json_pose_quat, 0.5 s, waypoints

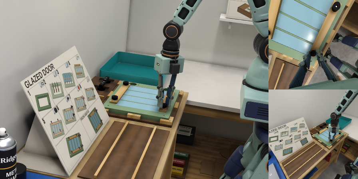R 379 32 905, 0 0 -100, -77 -64 0, 23. Base. Camera 198 1592 1534, 18 -92 -35, -97 -22 9
{"arm": {"position": [0.379, 0.032, 0.905], "rotation": [0.002, -0.906, 0.424, 0.001], "gripper": 0.023}, "base": [0.000, 0.000, 0.000]}

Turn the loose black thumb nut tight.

{"arm": {"position": [0.380, 0.031, 0.908], "rotation": [0.003, -0.519, 0.855, 0.002], "gripper": 0.018}}
